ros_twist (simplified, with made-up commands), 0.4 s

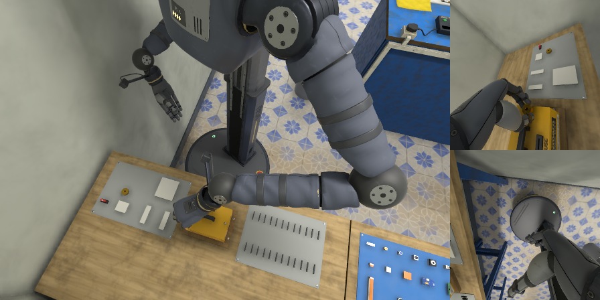R 175 -112 71, 9 92 -37, -8 -36 -93, 96, tips 15 -12 123, 21 106 124, 4 106 125, -13 107 122, -28 104 102. L 389 209 105, -1 1 -100, -86 51 1, 16, tips 16 -31 124, 23 -62 125, 6 -61 125, -10 -43 56, -22 -41 51. Base. Camera 424 392 847, -31 -30 -90, -68 73 -1

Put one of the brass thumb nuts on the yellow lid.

right_twist: {linear: {x: 0.000, y: 0.000, z: 0.000}, angular: {x: 0.00, y: 0.00, z: 0.00}}
right_gripper: {position: 0.096}
right_thumb: {thumb_x: 0.000, thumb_y: 0.000, thumb_z: 0.000}
right_index: {index_x: 0.000, index_y: 0.000, index_z: 0.000}
right_middle: {middle_x: 0.000, middle_y: 0.000, middle_z: 0.000}
right_ring: {ring_x: 0.000, ring_y: 0.000, ring_z: 0.000}
right_little: {little_x: 0.000, little_y: 0.000, little_z: 0.000}
left_twist: {linear: {x: 0.003, y: 0.001, z: 0.002}, angular: {x: 0.00, y: -0.01, z: -0.22}}
left_gripper: {position: 0.001}
left_thumb: {thumb_x: 0.000, thumb_y: 0.000, thumb_z: 0.000}
left_index: {index_x: 0.000, index_y: 0.000, index_z: 0.000}
left_middle: {middle_x: 0.000, middle_y: 0.000, middle_z: 0.000}
left_ring: {ring_x: 0.000, ring_y: 0.000, ring_z: 0.000}
left_little: {little_x: 0.000, little_y: 0.000, little_z: 0.000}
cmd_vel: {linear: {x: 0.000, y: 0.000}, angular: {z: 0.000}}
